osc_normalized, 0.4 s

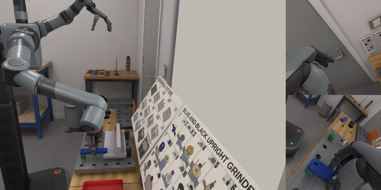R 302 -618 893, 0 -1 -100, 31 95 -1, 22, tips 16 28 123, 25 67 124, 6 67 124, -14 43 56. L 512 33 1384, 0 0 -100, -100 0 0, 96, tips 17 13 122, 29 -106 123, 6 -107 125, -18 -107 121. Base. Camera 159 -1385 1412, 41 85 -32, 91 -42 4

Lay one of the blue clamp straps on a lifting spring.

[0.006, 0.013, 0.132, 0.000, 0.000, 0.000, 0.42, -0.013, -0.097, 0.021, 0.001, 0.060, 0.008, 0.000, 0.060, 0.015, 0.000, -0.011, 0.005, 0.000, 0.000, 0.000, 0.000, 0.000, 0.000, -1.00, 0.000, 0.000, 0.000, 0.000, 0.000, 0.000, 0.000, 0.000, 0.000, 0.000, 0.000, 0.000, 0.000, 0.000, 0.000]
